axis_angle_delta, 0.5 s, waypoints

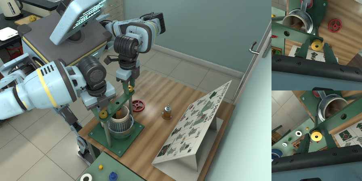R 452 -181 1019, 1 1 -100, 36 93 1, 41. L 451 -10 1017, 1 0 -100, -11 99 0, 41. Base. Camera 830 -473 1578, -43 58 -69, 82 58 -3

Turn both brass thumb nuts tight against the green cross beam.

right position: 0.0 -0.1 0.0; rotation: -0.01 0.00 1.00 63.7
left position: 0.0 0.0 0.0; rotation: 0.00 0.00 1.00 63.4
base: 0.0 0.0 0.0
